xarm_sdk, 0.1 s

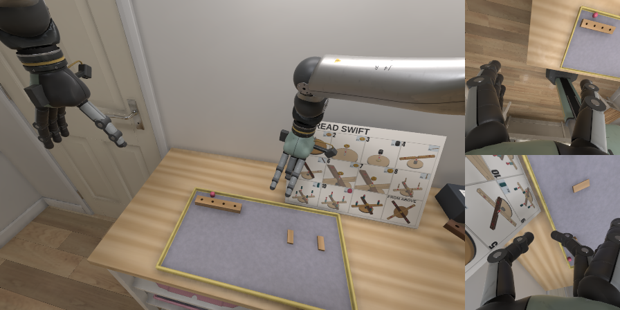R 623 -120 163, 0 1 -100, -90 44 1, 28, tips 0 -24 145, 23 103 129, 0 22 147, -23 100 132. L 472 368 354, 0 0 -100, 0 -100 0, 126, tips 0 76 145, 23 -74 147, 0 -74 147, -23 -74 147. Base. Camera 143 12 613, 76 9 -64, 11 -99 0
right.set_servo_cartesian([623.4, -120.1, 162.9, 179.7, 0.2, -115.8])
right.set_gripper_position(189)
right.move_thumb(0.0, -23.9, 145.1)
right.move_index(23.0, 102.6, 129.1)
right.move_middle(0.0, 21.9, 146.8)
right.move_ring(-23.0, 99.5, 131.9)
left.set_servo_cartesian([471.9, 367.7, 353.9, 179.9, 0.2, 0.0])
left.set_gripper_position(850)
left.move_thumb(0.0, 75.7, 144.9)
left.move_index(23.0, -74.1, 146.5)
left.move_middle(0.0, -74.1, 146.5)
left.move_ring(-23.0, -74.1, 146.5)
base.move(0.0, 0.0, 0.0)

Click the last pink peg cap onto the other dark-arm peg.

right.set_servo_cartesian([622.3, -119.9, 163.8, 179.8, 0.2, -115.9])
right.set_gripper_position(190)
right.move_thumb(0.0, -24.5, 145.1)
right.move_index(23.0, 102.7, 129.0)
right.move_middle(0.0, 22.6, 146.7)
right.move_ring(-23.0, 103.5, 128.0)
left.set_servo_cartesian([470.4, 368.1, 354.3, 179.9, 0.1, 0.0])
base.move(0.6, 48.8, 6.1)
